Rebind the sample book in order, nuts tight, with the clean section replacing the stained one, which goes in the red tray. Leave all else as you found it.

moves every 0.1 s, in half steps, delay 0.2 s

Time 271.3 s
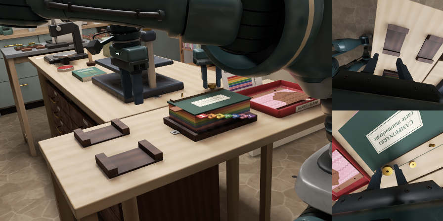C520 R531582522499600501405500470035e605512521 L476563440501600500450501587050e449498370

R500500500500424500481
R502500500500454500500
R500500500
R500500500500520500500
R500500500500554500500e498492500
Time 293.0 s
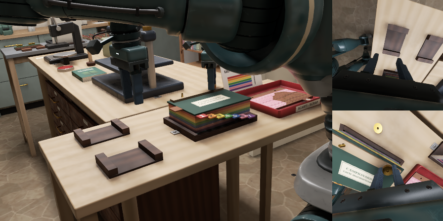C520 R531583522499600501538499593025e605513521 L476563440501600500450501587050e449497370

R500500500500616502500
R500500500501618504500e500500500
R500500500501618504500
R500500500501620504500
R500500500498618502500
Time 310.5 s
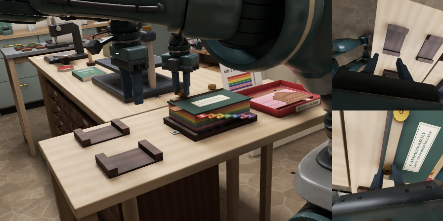C520 R505582506500600501576501435025e580522513 L476563440501600500450501587050e449497370

R498500500500542502500e502494502
hold
hold
hold
R500500500500496502510
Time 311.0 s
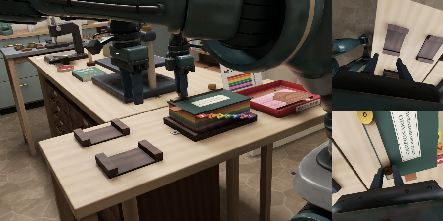C520 R505582507500600501540501409025e580522513 L476563440501600500450501587050e449497370

R500500500500488502500
R500500502502466500500
R500500500502440500500
R500500500502414498500
R500500500500398498500
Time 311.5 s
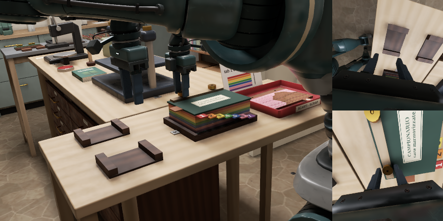C520 R505582507499600502555502417035e580522513 L476563440501600500450501587050e449497370

R500500500500388498500
R500502500500386498500
R500502500502384498500
R500500500502386498500
R500498500502386498500
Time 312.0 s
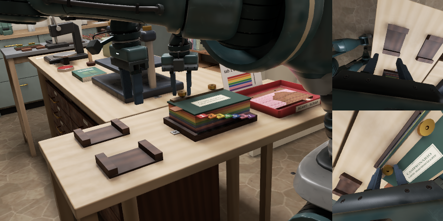C520 R505582507499600501600501495035e580521513 L476563440501600500450501587050e449497370

R500498500500386498500
R500500500500386498500
R500502500500384498500
R500500500502384500500
R500500500502384500500
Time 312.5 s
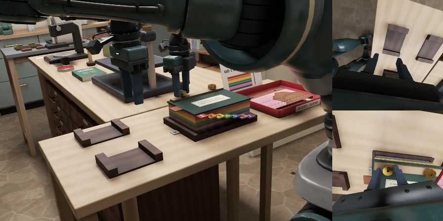C520 R505582507499600501556500583035e580519513 L476563440501600500450501587050e449497370

R502500500502386498500
R500500500500386498500
R500500500500384498500
R500500500502386498500
R500500500502386498500
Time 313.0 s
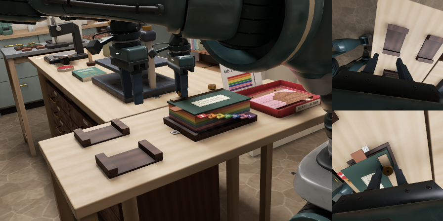C520 R505582507499600501458499591035e580518514 L476563440501600500450501587050e449497370

R500500500502386498500
R500500500500384498500
R500500500500386498500
R500500500502386498500
R500500500502384498500
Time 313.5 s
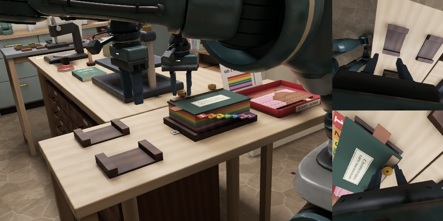C520 R505582506499600501401499510035e580517514 L476563440501600500450501587050e449497370

R500500500502386498500
R500500500500388498500
R500500500500404498500
R500500502500424498481
R500500500502454500500
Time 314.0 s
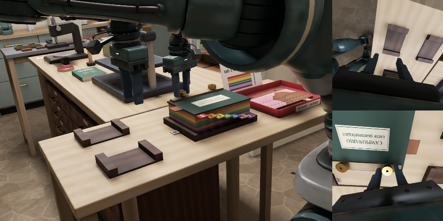C520 R505582506499600501438501421035e580516514 L476563440501600500450501587050e449497370

hold
R500500500500520500500
R500500500500554500500
R500500500500584502500
R500500500498604502500
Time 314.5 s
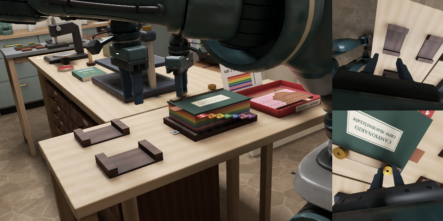C520 R505582507499600502452501412025e580516514 L476563440501600500450501587050e449497370

R500500500498614502500
R500500498498616502500
R500500498499616504500e502498502
R500500498499616504500
R500500498499616504500
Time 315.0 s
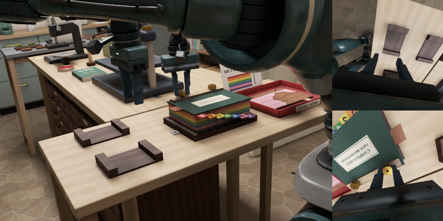C520 R505582507500600502401501488025e579517513 L476563440501600500450501587050e449497370

R500500498499616504500
R498500498501616504500
R498500498501616504500
R498500500501616504500
R498500500501616504500
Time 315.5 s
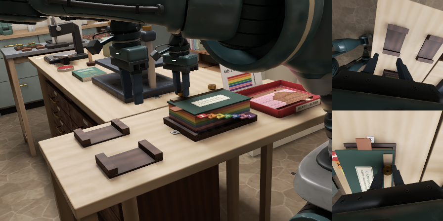C520 R505582507500600501439499579025e579518513 L476563440501600500450501587050e449497370

R498500500501616504500
R498500500501616504500
R498500500501618504500
R498500500501618504500
R498500500501616504500
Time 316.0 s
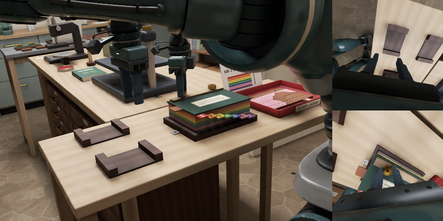C520 R506582507500600501538499593025e580519513 L476563440501600500450501587050e449497370

R498500500501616504500
R498500500501616504500
R498500500501618504500e500500500
R498500500499616504500
R498500500499616504500
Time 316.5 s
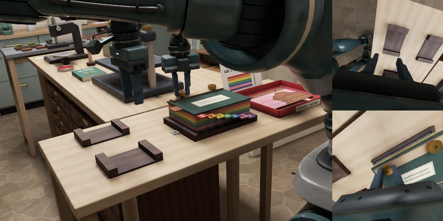C520 R505582506499600502599500514025e580521513 L476563440501600500450501587050e449497370

R498500500499616504500
R498500500501614504500
R498500500501598504500
R500500500501576504500
R500500500501544504500
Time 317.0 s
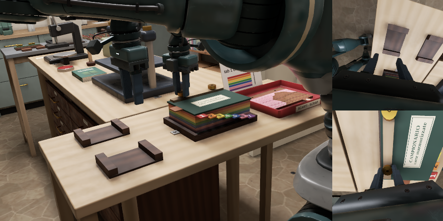C520 R505582507500600501564501423025e580522513 L476563440501600500450501587050e449497370

hold
hold
hold
R500500500500496500510
R500500500500488500500
R500500500502468500500
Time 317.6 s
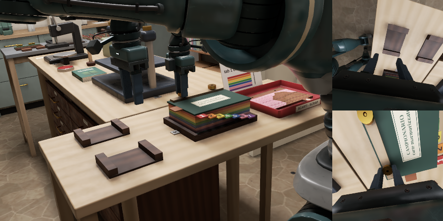C520 R505582507499600501541501409025e580523513 L476563440501600500450501587050e449497370

R500500502502442500500
R500500500502416500500
R500500500500396498500
R500500500500388498500
R498500500500386498500
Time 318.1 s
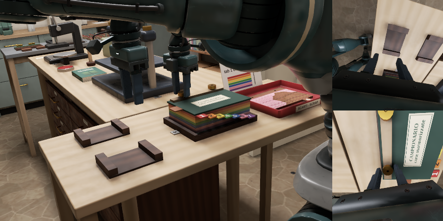C520 R505582507499600502573502431035e580522513 L476563440501600500450501587050e449497370

R500500500502384498500
R500500500502386500500
R500500500500386498500
R500500500500384498500
R500500500502384498500
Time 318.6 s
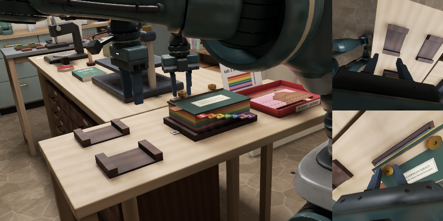C520 R505582507499600502597501526035e580520513 L476563440501600500450501587050e449497370

R500500500502386498500
R500500500500386498500
R500500500500386498500
R500500500502386500500
R500500500502384500500
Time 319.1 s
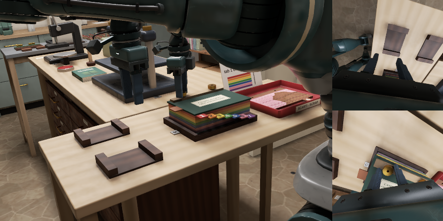C520 R505582506499600501527499596035e580519513 L476563440501600500450501587050e449497370

R500500500500386498500
R500500500499386496500
R500500500502384498500
R502500500502386498500
R502500502500386498500
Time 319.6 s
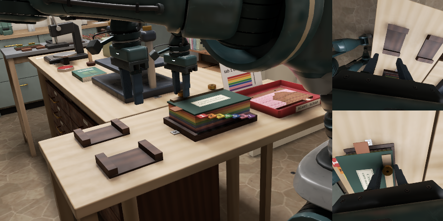C520 R505582507499600501432499573035e580518513 L476563440501600500450501587050e449497370

R500500500500386498500
R498500500502384498500
R500498500502386498500
R500498500500386498500
R500500500500388498500
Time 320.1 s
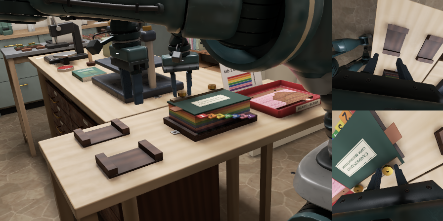C520 R505582507499600502402500480035e580517513 L476563440501600500450501587050e449497370

R500502500502402498500
R500502500502422498481
R500500500500454500500
hold
R500500500500520500500
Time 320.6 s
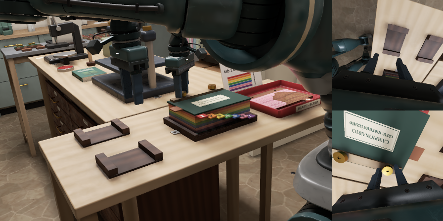C520 R505582507500600502455502411033e579516513 L476563440501600500450501587050e449497370

R500500500500554500500
R500500500498586502500
R500500500498606502500
R500500500498614502500
R500500500498616502500e498494500
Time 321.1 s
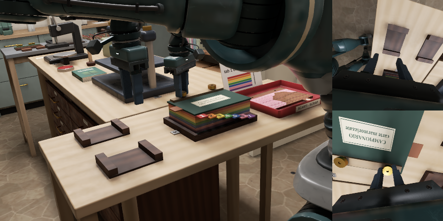C520 R505582507500600502433501425025e580517513 L476563440501600500450501587050e449497370

R500500500499616504500
R500500500501616504500
R500500500501616504500
R498500500501616504500
R498500500501616504500
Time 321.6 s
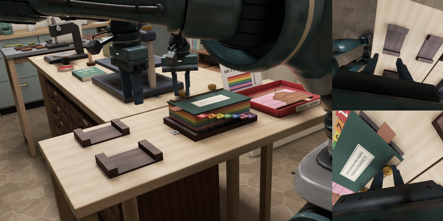C520 R505582507500600501402500519025e579516513 L476563440501600500450501587050e449497370

R498500500501616504500
R498500500501616506500
R498500500501616506500
R498500500501616504500
R498500500500616502500
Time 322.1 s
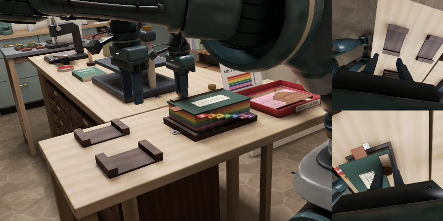C520 R505582507500600501466499594025e580518513 L476563440501600500450501587050e449497370

R498500500500616502500
R498500500501618504500
R498500500501616504500
R498498500501616504500
R498498500501616504500
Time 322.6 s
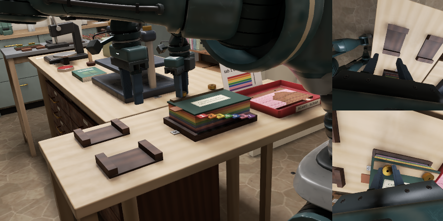C520 R505583507500600501565499576025e580519513 L476563440501600500450501587050e449497370

R498500500499618504500
R498500500499616504500
R498500500499616504500
R498500500501616504500
R498498500501614504500
